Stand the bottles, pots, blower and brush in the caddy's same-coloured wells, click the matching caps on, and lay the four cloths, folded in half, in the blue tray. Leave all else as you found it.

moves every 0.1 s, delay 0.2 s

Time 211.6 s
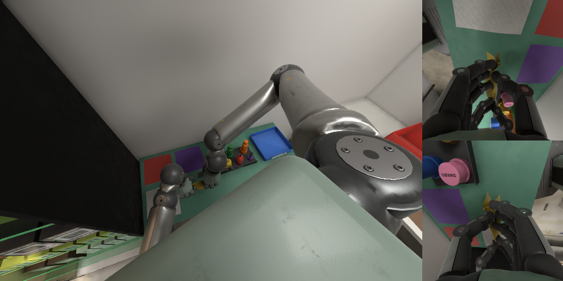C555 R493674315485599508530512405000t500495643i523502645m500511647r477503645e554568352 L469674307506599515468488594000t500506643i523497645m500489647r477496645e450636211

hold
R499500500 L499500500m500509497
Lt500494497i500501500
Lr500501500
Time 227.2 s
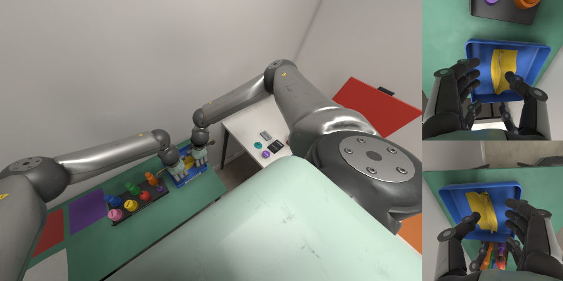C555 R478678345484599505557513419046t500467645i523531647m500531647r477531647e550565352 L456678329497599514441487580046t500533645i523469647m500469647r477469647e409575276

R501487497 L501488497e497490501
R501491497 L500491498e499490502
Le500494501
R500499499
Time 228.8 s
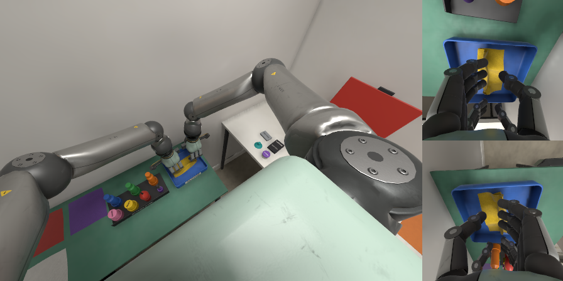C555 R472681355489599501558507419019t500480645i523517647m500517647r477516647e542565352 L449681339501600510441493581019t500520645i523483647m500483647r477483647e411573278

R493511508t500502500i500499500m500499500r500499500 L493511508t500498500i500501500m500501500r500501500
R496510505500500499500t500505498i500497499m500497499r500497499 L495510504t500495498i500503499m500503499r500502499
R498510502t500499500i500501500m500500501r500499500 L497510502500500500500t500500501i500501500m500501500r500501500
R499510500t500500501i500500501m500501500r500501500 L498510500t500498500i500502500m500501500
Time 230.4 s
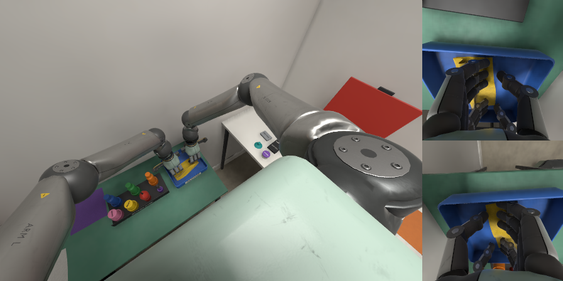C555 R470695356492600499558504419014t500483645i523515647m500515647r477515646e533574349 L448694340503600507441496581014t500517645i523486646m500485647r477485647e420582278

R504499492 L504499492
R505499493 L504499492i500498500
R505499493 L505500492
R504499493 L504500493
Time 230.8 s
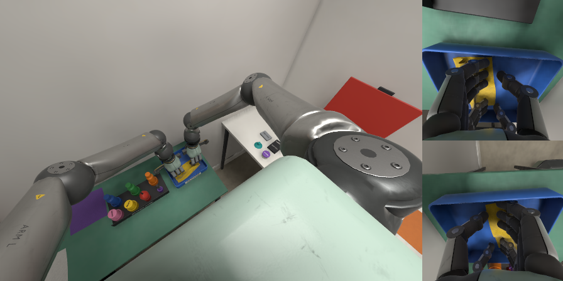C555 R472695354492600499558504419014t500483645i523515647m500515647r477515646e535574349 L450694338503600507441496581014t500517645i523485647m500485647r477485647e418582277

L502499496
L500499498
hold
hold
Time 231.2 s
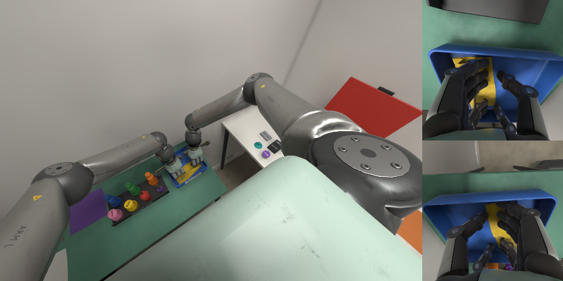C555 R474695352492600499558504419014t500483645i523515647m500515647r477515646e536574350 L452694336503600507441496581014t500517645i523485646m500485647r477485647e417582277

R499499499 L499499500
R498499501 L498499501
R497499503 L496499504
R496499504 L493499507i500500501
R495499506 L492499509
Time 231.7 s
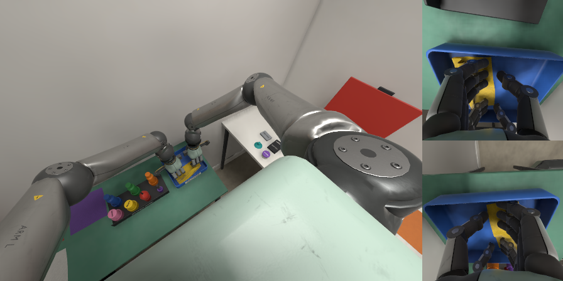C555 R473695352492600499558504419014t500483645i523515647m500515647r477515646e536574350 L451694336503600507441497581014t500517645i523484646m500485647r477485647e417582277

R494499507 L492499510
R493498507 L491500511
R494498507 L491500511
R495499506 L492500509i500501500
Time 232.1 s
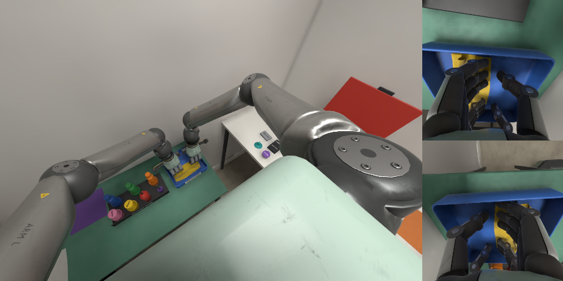C555 R471695355492600499558504419014t500483645i523515647m500515647r477515646e534574349 L448694341503600507441497581014t500517645i523484647m500485647r477485647e420582278

R495499505 L493500507
R496499503 L495500504
R498498501 L497499502
R499494500 L499495500
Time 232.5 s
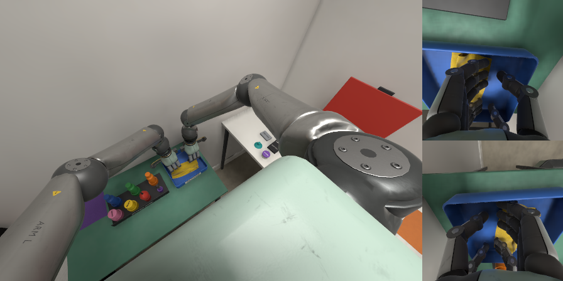C555 R469695358492600499558504419014t500483645i523515647m500515647r477515646e531574349 L444694346503600507441497581014t500517645i523485647m500485647r477485647e425583279

R500490499e497492502 L500491498
R501488498e498491503 L499488498
R501487497t500498500i500501500m500502500r500502500e502494502 L500488497t500501500i500499500m500499500r500499500
R503488494t500495500i500505500m500505500r500505500e504495502 L502490494t500505500i500495500m500496500r500495500
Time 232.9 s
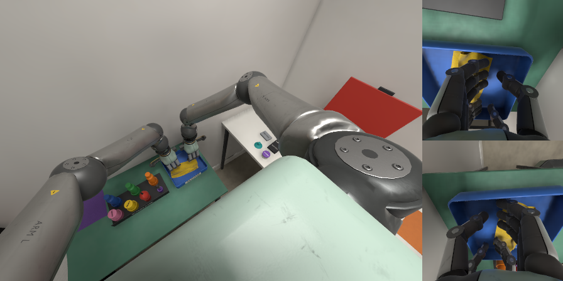C555 R468692359492600499558504419014t500483645i523515647m500515647r477515646e531573349 L444692346503600507441497581014t500517645i523485647m500485647r477485647e425582280

R506489491t500492500i500508500m500508500r500508500 L506490491t500508500i500492500m500492500r500492500
R509491488 L508491488
R509491486i500504500r500504500 L508492487
R508492487 L509493486
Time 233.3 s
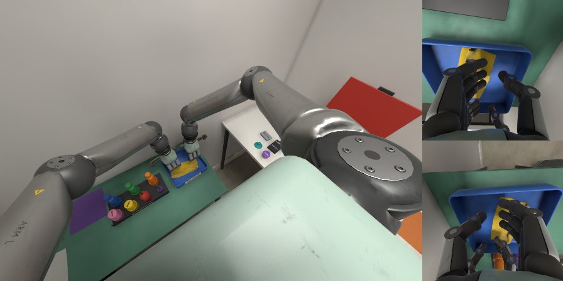C555 R471687356492600499558504419024t500479645i523520647m500520647r477520646e534569350 L446688344503600507441496581023t500521645i523480647m500480647r477480647e420579279

R507493490 L509493486e492494499
R504496493 L508494487
L506495490
L503497493
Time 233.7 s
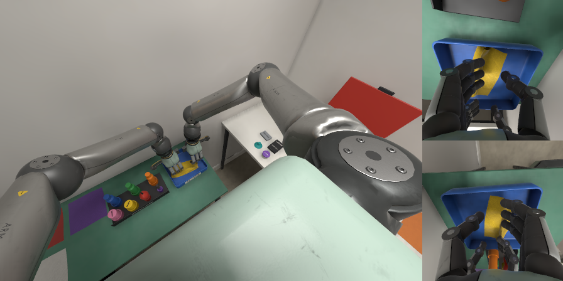C555 R474684352492600499558504419030t500475645i523523647m500523647r477523646e539567352 L450685339503600507441496581030t500525645i523477647m500477647r477477647e415576278

hold
hold
L500499499
R501498499t500499500i500502500m500501500r500502500 L501499499500501500500t500497500i500503500m500502500r500503500
R505494499500500501500t500495500i500505500m500505500r500505500 L503504497502505502500t500494500i500506500m500505500r500506500
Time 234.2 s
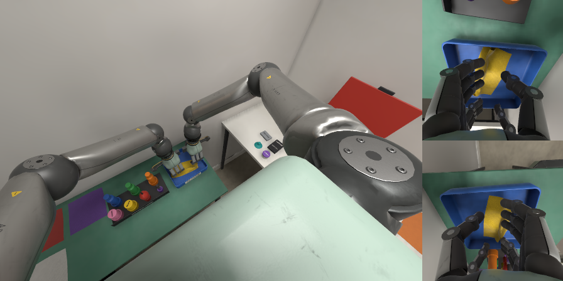C555 R474684352492600499558504419030t500475645i523523647m500523647r477523646e539567352 L451684337503600507441496581030t500525645i523477647m500477647r477477647e413576278

R509489499499500503500t500492500i500508500m500508500r500508500 L504508496504509504500
R513486499499500504500t500492500i500508500m500508500r500508500 L505510496506512504500t500495500i500505500m500505500r500505500
R515485499500500504500 L505510497506512504500t500496499i500503499m500502499r500502499
R513486499500500503500 L503509497t500498500m500502500r500501500
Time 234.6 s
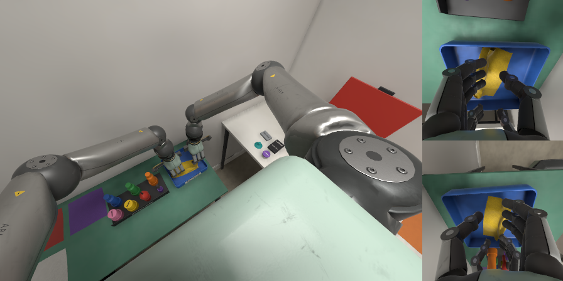C555 R475683352491600499558504419034t500473645i523525647m500525647r477525647e543566352 L452686336502600509445494584024t500522645i523480647m500479647r477481647e414576278

R509489499499500503500r500501500 L502507498501502501500m500502500
R504494499 L499507498
R501497499 L499507499
L499507499
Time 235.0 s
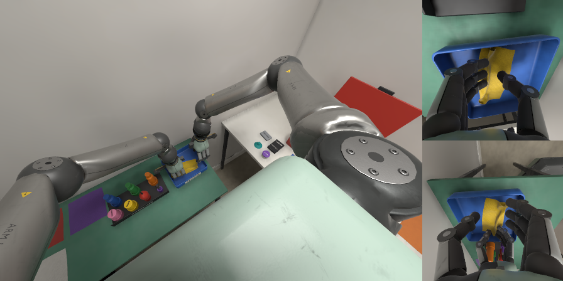C555 R481677352485599498557507418047t500467645i523532647m500532647r477532647e553563352 L453690336498599515457486589017t500518645i523484646m500483647r477484647e414578278

R500499499 L500506498
L500503498
L500500499
Li500499501
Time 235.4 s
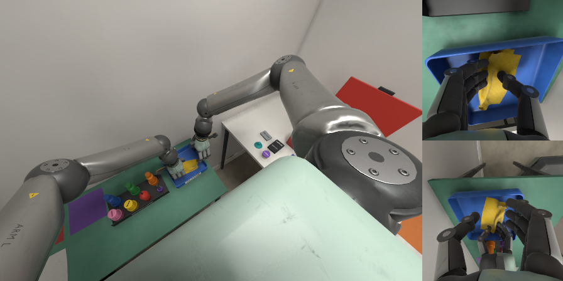C555 R482676352484599497558507419048t500467645i523532647m500532647r477532647e554562352 L453694336498599515457486589016t500518645i523485646m500484647r477484647e416580277

hold
Lt500498500i500500501m500502500r500503500
L500500498t500497499m500501499r500502499
L501500496t500493498i500502500m500503499r500504499
L501500496t500490496i500504498m500505498r500505498
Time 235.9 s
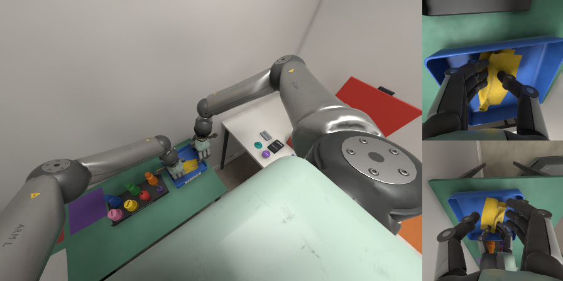C555 R482677352484599497558507418048t500467645i523532647m500532647r477532647e554562352 L453694336498599515457486589014t500517645i523485646m500485647r477485647e416580278

L501499496t500490496i500504499m500505499r500505499
L501499496t500492497r500504499
Li500503499m500503499r500503499
L500500498r500503499
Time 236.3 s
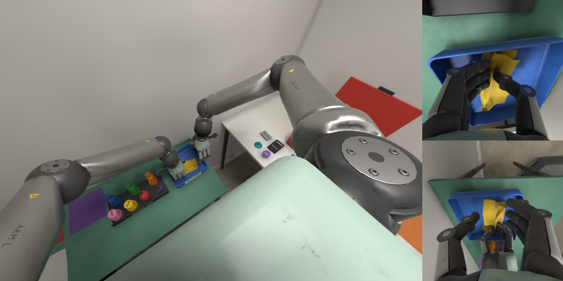C555 R482677352484599497558507418048t500467645i523532647m500532647r477532647e554562352 L454694335498599515457486589001t500508642i523489645m500489645r477490645e415580277

L500499498t500498500i500502500m500503500
L500494498
L500490499t500498500
L500488499t500497499i500502500m500503499r500502500
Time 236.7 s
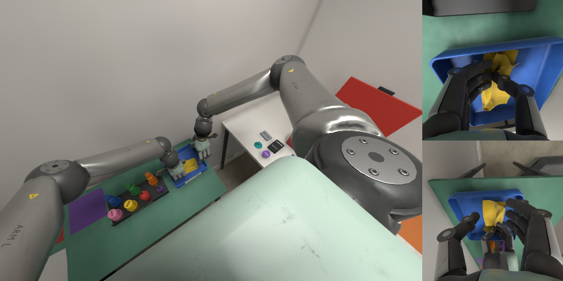C555 R482677352484599497558507418048t500467645i523532647m500532647r477532647e554562352 L454694334498599515457486589000t500506641i523491645m500491645r477492645e415580277

L500488498m500504499
L499488498t500497499
L500489499t500497499i500502500r500501500
L500493499t500505503i500498502m500500501r500497502
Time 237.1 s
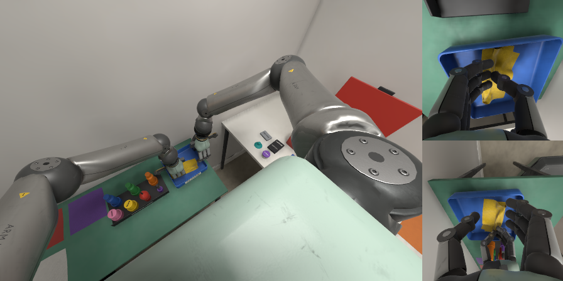C555 R482677352484599497558507418048t500467645i523532647m500532647r477532647e554562352 L454689334498599515457486589000t500505642i523493645m500491646r477494644e413578277

Lt500502503i500501502m500503501r500500502
Lt500501503i500502502m500504501r500501502
Lt500498502m500505500r500503501
R499500498t500502500i500498500m500497500r500498500 L499499499t500501500i500500499m500501499r500499500
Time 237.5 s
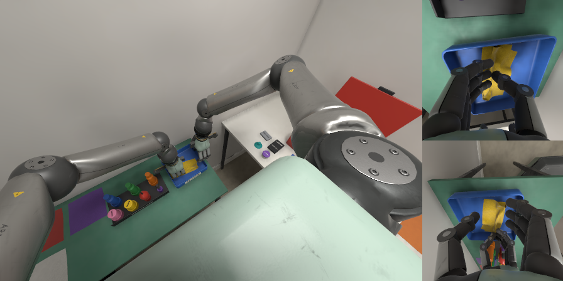C555 R482677352484599497558507418048t500467645i523532647m500532647r477532647e554562352 L454687334498599515457486589000t500507644i523493647m500491647r477493646e412576277

R497504496501500499500t500505500i500494500m500494500r500495500 L497500501499496498500t500502499i500497499m500499498r500497499
R495508495501500498500t500509500i500491500m500490500r500491500 L494501504497493497500t500506500i500493500m500495499r500493500
R493511493500500497500t500511500i500489500m500489500r500489500 L493501505496491497500t500509500i500491500m500494499r500492500
R493512493500500497500t500512500i500488500m500488500r500488500 L493501505496491497500m500494500
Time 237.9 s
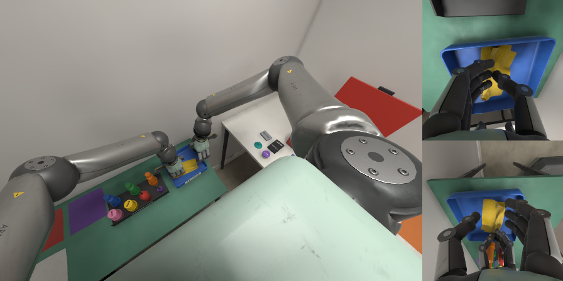C555 R481678351485599498558507418042t500469645i523529647m500529647r477530647e553563352 L453687335500599513453488588000t500508645i523493646m500492647r477493646e412576277

R492513492501500497500t500508500i500494500m500494500r500493500 L494502504497492497500r500496500
R493512493501500497500t500505500i500494500m500495500r500495500 L496504502497494497500
R494511493501500497500t500502499i500498499m500497499r500499500 L498505499
R496509495t500505498i500496498m500495498r500497499 L499505498500499500500
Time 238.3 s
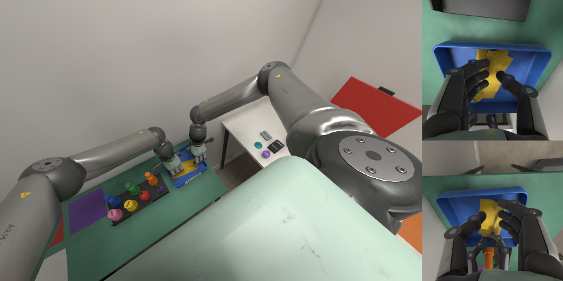C555 R478684349490599498558505419020t500480645i523518647m500517647r477518647e546566352 L450688337503600508443495582012t500516645i523486646m500486646r477486646e414578277

R498508496t500503500i500498500m500499500r500498500 L499505498
R500507498t500503499i500498499m500498499 L500506498
R500506498t500506498i500497499m500497499r500497499 L501506498
R500506498t500500501i500500501m500501500r500499500 L501506498
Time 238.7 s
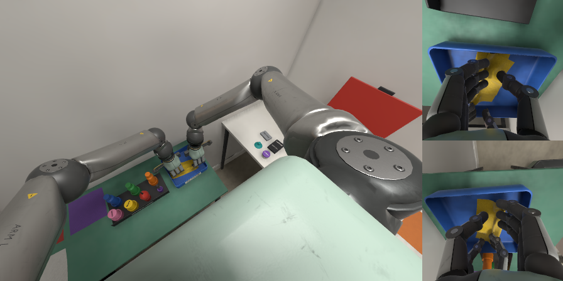C555 R477688347492600499558504419013t500483644i523515646m500514646r477516646e541570351 L450691338503600507441496581014t500517645i523485646m500485646r477485646e416580278

R500506498t500499501i500501501 L500505498
R500506498m500502501 L500505498
R500506498
R501507498 Li500499501
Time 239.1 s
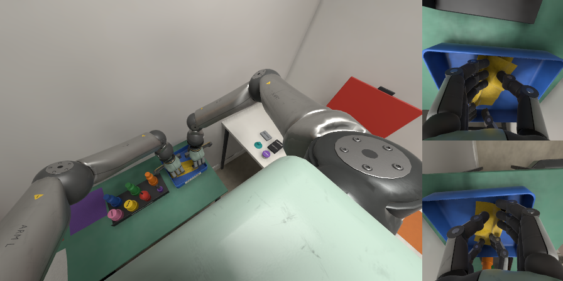C555 R476691347492600499558504419012t500485644i523515647m500514646r477515646e540572351 L450694337503600507441496581014t500517645i523486646m500485646r477486646e417582277

R500507499e493502499
R500506499e493501499
Re496502499 Li500498502r500499501
Li500497502
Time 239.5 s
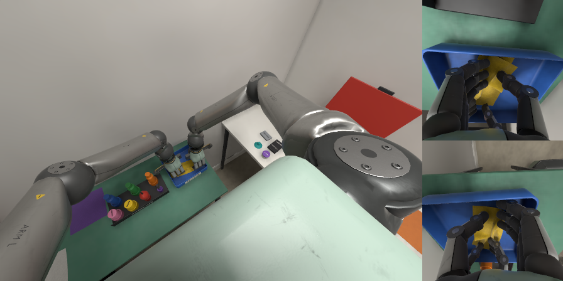C555 R477695347492600499558504419013t500484645i523515647m500515647r477515646e539573350 L450694337503600507441497581013t500517645i523486646m500485646r477486646e418582278

Lr500499500
hold
R500499499
R500494499 L500496499i500496502
R500489499 L500490499
R499485499 L499486498
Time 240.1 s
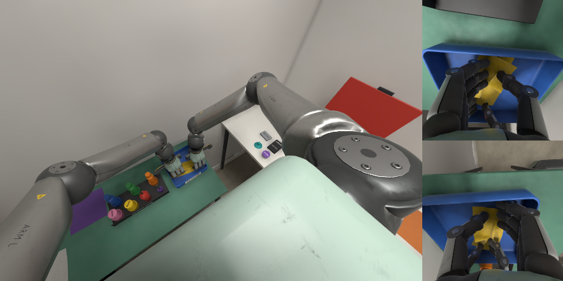C555 R477695347492600499558504419013t500484645i523514646m500515647r477515646e539574350 L450695337503600507441497581013t500517645i523486646m500485646r477485646e418582278

R500484499t500498500i500502500m500502500r500502500 L500484498t500502500i500499499m500498500r500498500
R500484499t500494500i500506500m500505500r500506500 L499484497t500505500i500496499m500494500r500495500
R499483500t500491500i500509500m500509500r500509500 L499484496t500509500i500493499m500491500r500492500
R499482501499504500500t500489500i500511500m500511500r500511500 L500482492502500501500t500511500i500490499m500489500r500489500
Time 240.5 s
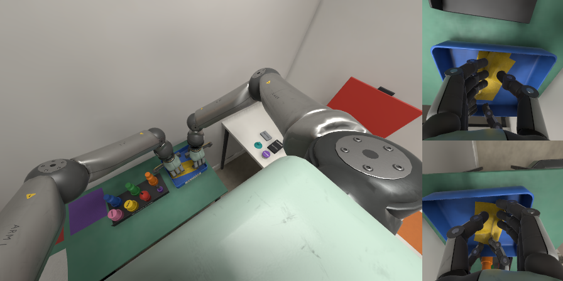C555 R477690347492600499558504419014t500484645i523515647m500515647r477515646e541570351 L451690337503600507441496581014t500517645i523483648m500485646r477484646e415579277

R499481503499509501500t500490500i500509500m500509500r500509500 L500480488504500502500t500509500i500492500m500491500
R499479503499511501500 L499478486505500502500t500506500
R498479503499511501500 L500477485505499502500
R499483502499510501500 L500477485505499502500e482486494
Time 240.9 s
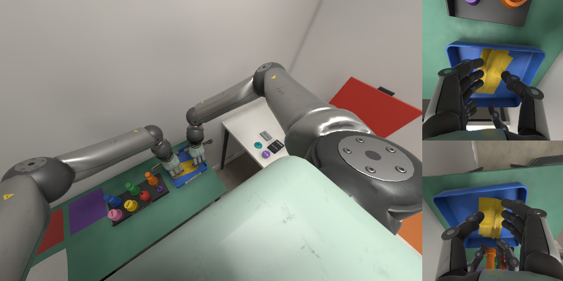C555 R477683348491600499553504415034t500474645i523525647m500525647r477525646e543567352 L450682334502599510441493581034t500526645i523475646m500475646r477475646e409575276

R498487502500507501500 L500480486505500502500
R500493501500504500500 L499484489504500501500
L500488491502500501500
L499494495
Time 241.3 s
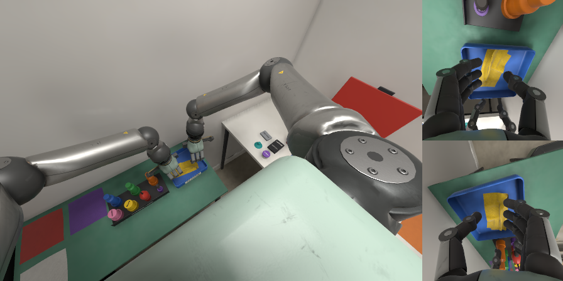C555 R476675350489599499540504408040t500470645i523528647m500528647r477528646e547564353 L450672329499598518441485579039t500529645i523473647m500472646r477472646e400569273

R499499499
hold
hold
L500499498
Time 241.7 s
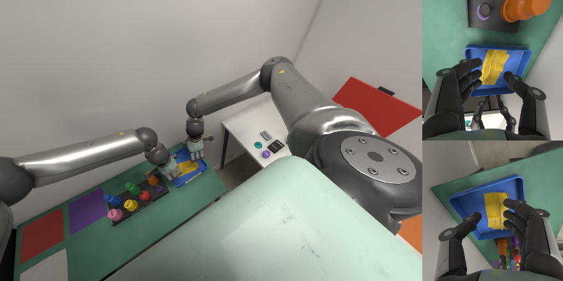C555 R476675350489599499539503408040t500470645i523528647m500528647r477528646e547564353 L450669327498598520441483579039t500529645i523473647m500472646r477472646e399568272

hold
R499499498500501500500 L499498496501500500500
R498500498500504500500t500504500i500498500m500498500r500498500 L498496491502500501500
R496501499500508499500t500501500i500499500r500499500 L497494485503501502500
R495502499500511498500t500502500 L495492480504501503500
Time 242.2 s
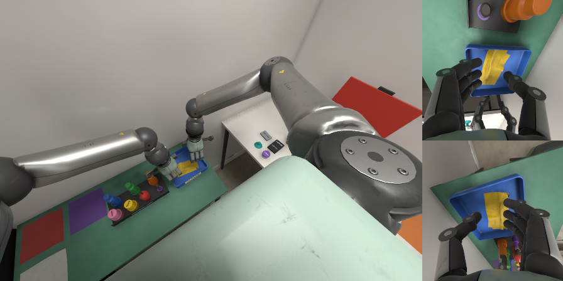C555 R476674350489599499538503408040t500470645i523528647m500528647r477528646e547564352 L450669327498598520441482579039t500529645i523473647m500472646r477472646e398568272

R493503498499513498500t500506498i500496499m500496499r500497499 L493490475505501503500
R492503498499515498500t500501500i500499500m500499500r500499500 L492489472506502504500
R492502499500516497500m500501500 L492491473506502504500t500504500i500496500m500497500r500497500
R493503499500516497500t500498501e483503498 L492494474505500503500t500507500i500493500m500493500r500493500
